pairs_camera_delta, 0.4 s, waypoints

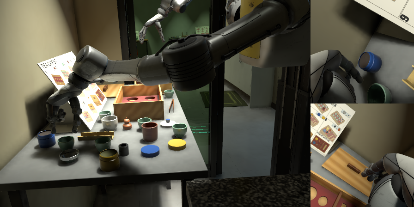R -14 -355 1437, 6 95 30, -100 6 0, 104, tips 9 -10 133, 25 112 135, 7 113 135, -11 113 131. L -288 81 806, 4 100 -5, 97 -5 -25, 40, tips 12 -12 134, 16 -90 135, 6 -47 80, -11 -43 71. Base. Camera 372, -5 -95 -30

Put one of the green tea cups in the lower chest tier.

R: position x=+0 y=+0 z=+0 thumb thumb_x=+0 thumb_y=+0 thumb_z=+0 index index_x=+0 index_y=+0 index_z=+0 ring ring_x=+0 ring_y=+0 ring_z=+0 | L: position x=+2 y=+32 z=+10 grip=-13 thumb thumb_x=+2 thumb_y=-10 thumb_z=+0 index index_x=+0 index_y=+11 index_z=+0 middle middle_x=+0 middle_y=+0 middle_z=-1 ring ring_x=+0 ring_y=+0 ring_z=+0 | base forward=+0 left=+0 turn_left=+0.0
